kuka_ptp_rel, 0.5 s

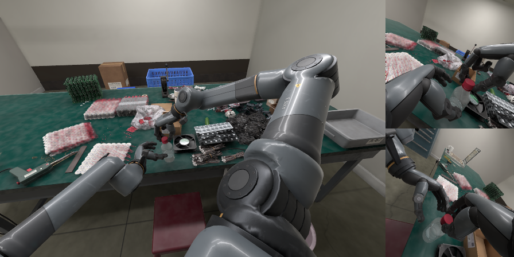R joints 48 116 -75 105 -41 31 131, 490 -419 900, 1 0 -100, 91 42 1, 14, tips 21 32 123, 25 68 125, 6 57 123, -14 43 57. L joints 71 3 -73 66 -154 24 -62, 495 -372 859, -14 -87 -48, -99 16 0, 66, tips 17 -6 123, 27 -88 125, 6 -88 125, -16 -88 121. Torso joints 569. Camera 101 -72 1338, 46 -65 -60, -82 -58 0

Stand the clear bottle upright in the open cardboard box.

R: PTP_REL {A1 2.71, A2 -0.53, A3 9.62, A4 -9.93, A5 -7.58, A6 11.97, A7 15.47}
R: GRIP(0.0)
R: SET_thumb({thumb_x 0.0, thumb_y 5.1, thumb_z -4.0})
R: SET_index({index_x -0.1, index_y -3.3, index_z -2.3})
R: SET_middle({middle_x 0.0, middle_y -2.7, middle_z -1.5})
L: PTP_REL {A1 0.84, A2 7.29, A3 -0.34, A4 7.76, A5 2.90, A6 1.15, A7 0.03}
L: GRIP(66.1)
